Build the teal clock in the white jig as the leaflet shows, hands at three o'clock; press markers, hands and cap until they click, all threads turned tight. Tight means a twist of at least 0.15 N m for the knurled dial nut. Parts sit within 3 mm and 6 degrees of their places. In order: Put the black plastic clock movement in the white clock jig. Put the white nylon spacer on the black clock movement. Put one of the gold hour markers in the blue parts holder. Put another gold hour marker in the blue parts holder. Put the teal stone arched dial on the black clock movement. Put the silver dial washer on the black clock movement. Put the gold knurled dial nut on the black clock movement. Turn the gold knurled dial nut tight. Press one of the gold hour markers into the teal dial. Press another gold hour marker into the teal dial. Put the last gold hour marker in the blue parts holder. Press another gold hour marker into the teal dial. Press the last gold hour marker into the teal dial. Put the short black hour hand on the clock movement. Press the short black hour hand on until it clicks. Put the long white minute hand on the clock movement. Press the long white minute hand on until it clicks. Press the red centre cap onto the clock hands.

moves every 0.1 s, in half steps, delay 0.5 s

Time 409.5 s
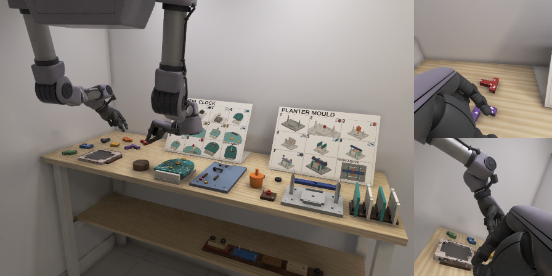C517 R433596556436576512440441554000t513538623i520547624m505543568r489541560l473538555e469538469 L394596600552586496506492401015t515475625i522433625m505457574r489460566l473463559e369537498

hold
hold
R508504502497506501500
R516510508492512502500t501500499i500505501m500500501r500500501l500500501
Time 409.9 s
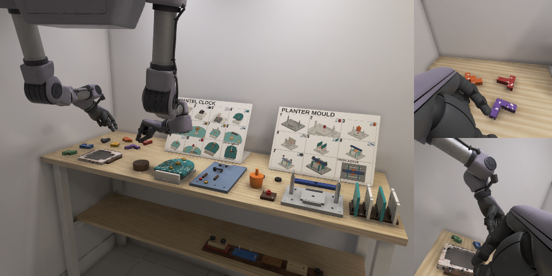C517 R429596556436576511439441553000t513538623i520547624m505543568r489541560l473538555e466538470 L389597600552585497508492401015t515475625i522433625m505457574r489460566l473463559e365537498

R526514511486518503500t501492500i501514502m500500503r500500504l500499503
R533518515484524504500t501487500i502522503m500500505r500499505l500499504
R537522515481528505500t501487501i502519501m500500505r500499505l500499504
R539522516478530505500t500493501i501510500
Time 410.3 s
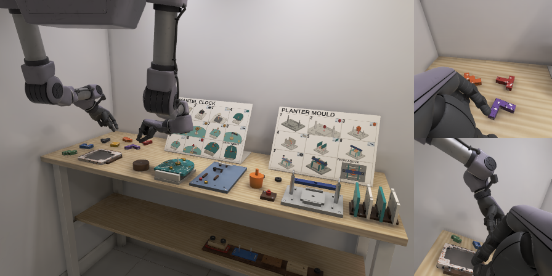C517 R430596557436576511440441554000t513538623i520547624m505543568r489541560l473538555e466538470 L389596600552586497508492401015t515475625i522433625m505457574r489460566l473463559e365537498

R539522516478530505500t500498501i500502499
R539522516479530504500
R539522516481530505500t501501500
R539522516481530505500i500499500
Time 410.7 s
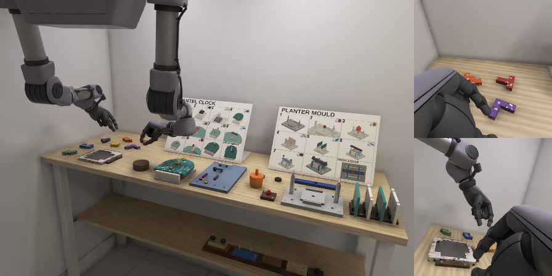C517 R436600560435575513452447570012t514527623i522566627m505543573r489540565l473537558e470538469 L389596600552586497508492401015t515475625i522433625m505457574r489460566l473463559e365537498

R539522516479530504500
R538522518479530504500
R538522518479530504500t501501500i500499499
R539522516479530504500
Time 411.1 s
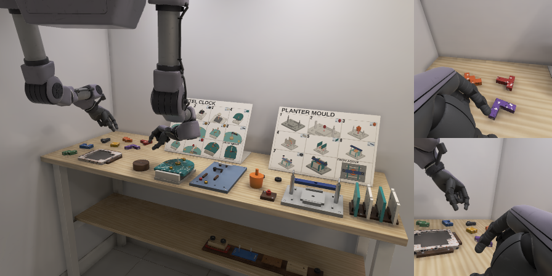C517 R445604564435575515471458586015t514525624i522568626m505543574r489540566l473537559e473538469 L389596600552586497508492401015t515475625i522433625m505457574r489460566l473463559e365537498

R539522516479530504500t500501500
R539524516479530504500
R538522518481530505500
R538524518479530504500
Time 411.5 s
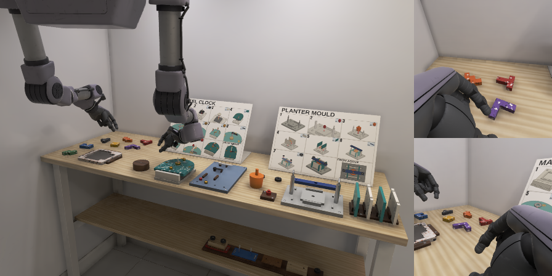C517 R453609568436575517493472596014t515526624i522566626m505543574r489540566l473537559e474538469 L389596600552586497508492401015t515475625i522433625m505457574r489460566l473463559e365537498

R538522518479530504500
R538522518479530504500
R536522514479528504500
R533518515482526503500
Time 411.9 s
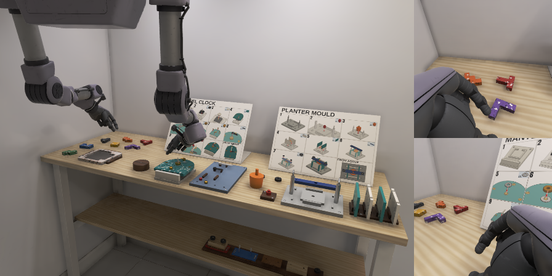C517 R462614571437575520516488598013t515527624i522566625m505543574r489540566l473537559e474538472 L389596600552586497508492401015t515475625i522433625m505457574r489460566l473463559e365537498

R525514513485520502500
R518510509490514501500
R510506503496508500500
hold
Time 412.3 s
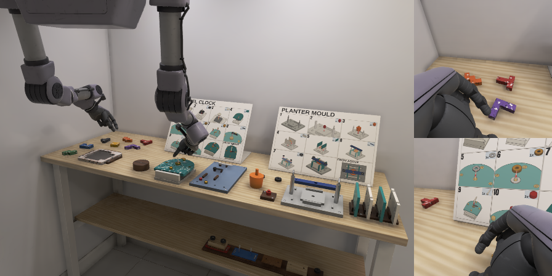C517 R470619575438576521537504593013t515527624i522566625m505543574r489540566l473537559e474537476 L389596600552586497508492401015t515475625i522433625m505457574r489460566l473463559e365537498

hold
hold
R504508512
R507516523
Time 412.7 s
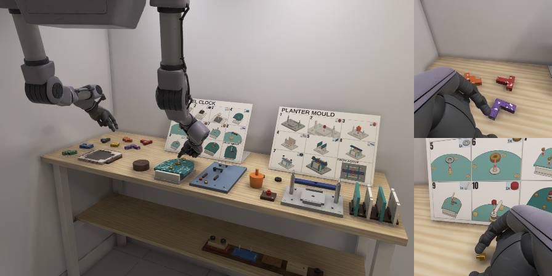C517 R474621577439576522547512588013t515527624i522566625m505543574r489540566l473537559e474537480 L389596600552586497508492401015t515475625i522433625m505457574r489460566l473463559e365537498

R509518524
R504520512
R502518504498502499500
R502514501
R500510500
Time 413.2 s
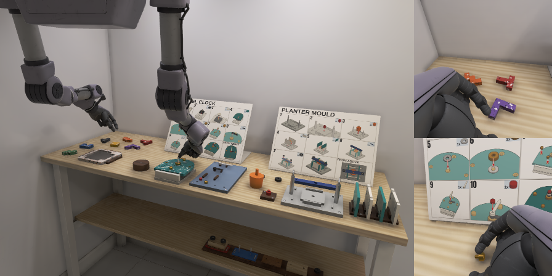C517 R475623579440576522547511588013t515527624i522566625m505543574r489540566l473537559e475536484 L389596600552586497508492401015t515475625i522433625m505457574r489460566l473463559e365537498

hold
hold
Rt500502500i500498500r500500499
Rt501504499i500497499m500500497r500500497l500500498
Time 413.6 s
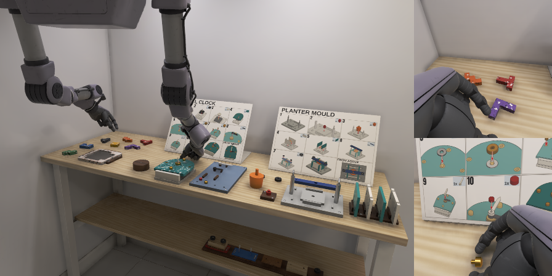C517 R476626581440577522547512587013t515527624i522566625m505543574r489540566l473537559e477534490 L389596600552586497508492401015t515475625i522433625m505457574r489460566l473463559e365537498

hold
Ri500498500m500500497r500500497l500500497
Rt500502500i500498500m500500497r500500497
Rt499497501i500503501m500500503r500500503l500500502
Rt499500501i500500501
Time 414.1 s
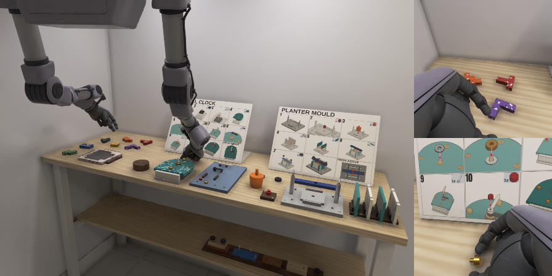C517 R476627581440577522548512587012t515527624i522565625m505543574r489540566l473537559e477534490 L389596600552586497508492401015t515475625i522433625m505457574r489460566l473463559e365537498

Rt500502501i500498501
R500498500
R500490500t500505500i500494500
R500480500t500505500i500494500
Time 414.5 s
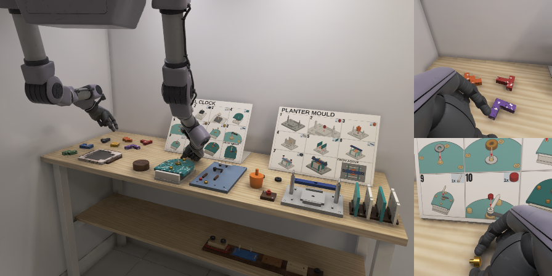C517 R476627581440577522548512587008t515530623i522562625m505543571r489540562l473537557e477534490 L389596600552586497508492401015t515475625i522433625m505457574r489460566l473463559e365537498

R501470494499498497500t499505500i499494500
R504470489499498495500t500504500i500494500
Rt500504500i500494500
R501496498t500504500
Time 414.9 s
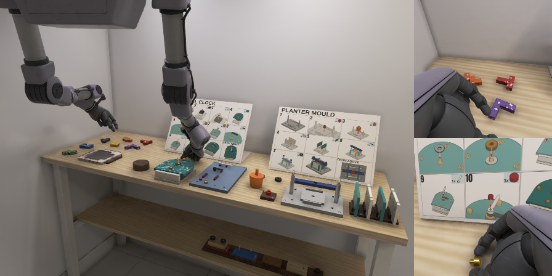C517 R476627581440577522548512587006t515532624i522561626m505543574r489540566l473537559e477534489 L389596600552586497508492401015t515475625i522433625m505457574r489460566l473463559e365537498

Rt500504500i500497499
hold
Rt500504498i499495498r500500499
R496502495501502503500t501501499i500497499
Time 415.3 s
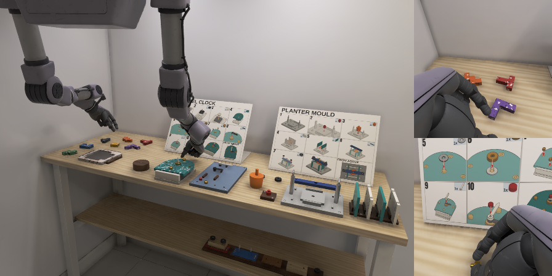C517 R476621580442579521547511588000t515537624i521554626m505543574r489540566l473537559e474536483 L389596600552586497508492401015t515475625i522433625m505457574r489460566l473463559e365537498

R489506491501502505500t500493500i500506501
R489508491501502505500t500487500i501515500r500500501
Rt500487500i501516500r500500501
hold
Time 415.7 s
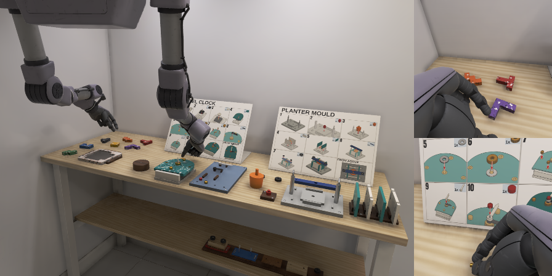C517 R476621580442578521547511588000t515540625i521551626m505543574r489540566l473537559e474536483 L389596600552586497508492401015t515475625i522433625m505457574r489460566l473463559e365537498

hold
hold
hold
R505508508
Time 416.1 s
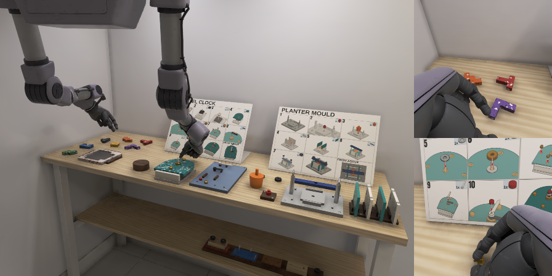C517 R475622578440576523548512587008t515530624i522562626m505543574r489540566l473537559e474536482 L389596600552586497508492401015t515475625i522433625m505457574r489460566l473463559e365537498

R510516515
R509518517
R505516510
R501516503
R502514501
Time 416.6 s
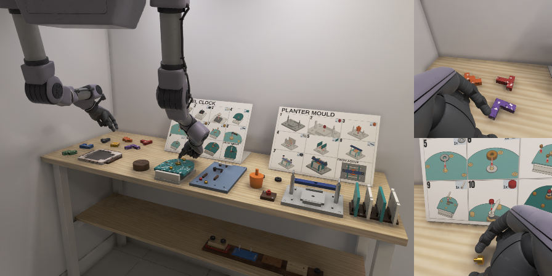C517 R475622578440576523548512587015t515526624i522567626m505543574r489540566l473537559e475536483 L389596600552586497508492401015t515475625i522433625m505457574r489460566l473463559e365537498

hold
hold
R499504497
hold
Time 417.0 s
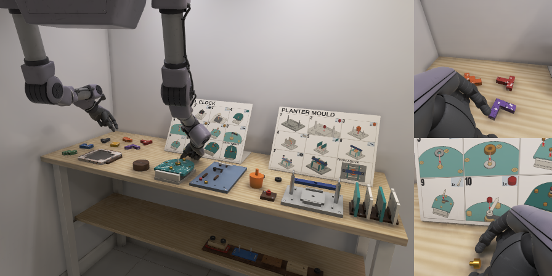C517 R476626581440576523548512587015t515526624i522567626m505543574r489540566l473537559e477534490 L389596600552586497508492401015t515475625i522433625m505457574r489460566l473463559e365537498

hold
Rt500501500i500500501
Rt500505500i500497500
Ri500496500
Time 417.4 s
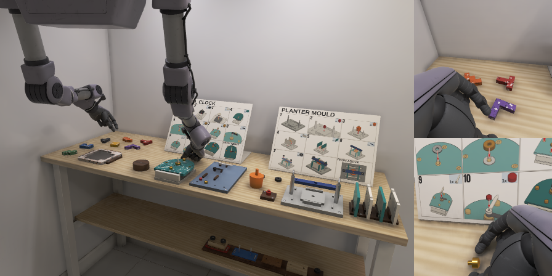C517 R476627582440576523548512587014t515526624i522566625m505543574r489540566l473537559e478533491 L389596600552586497508492401015t515475625i522433625m505457574r489460566l473463559e365537498

Ri500495500
Rt500504500
Rt499505500i499495500
Ri499494500
Rt499505500i499494500
Rt499506500i500494500
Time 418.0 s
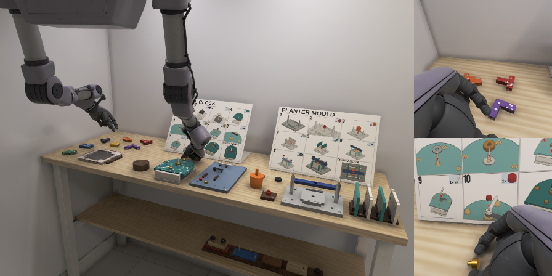C517 R477627582440576523548512587010t516529624i522563626m505543574r489540566l473537559e478533491 L389596600552586497508492401015t515475625i522433625m505457574r489460566l473463559e365537498

Rt499507499i500497499
Rt499506498i500495498r500500499
Rt499510496i499491496m500500497r500500497l500500498
Rt499511496i499490496
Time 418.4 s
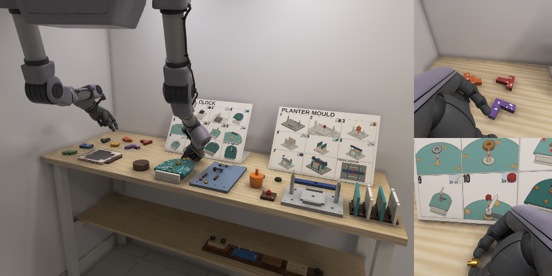C517 R477627581440576523548512587004t516531625i521557626m505543574r489540566l473537559e478533491 L389596600552586497508492401015t515475625i522433625m505457574r489460566l473463559e365537498

Rm500500497r500500497l500500497
Rm500500497r500500497
Rm500500497l500500498
Rm500500497r500500497l500500498
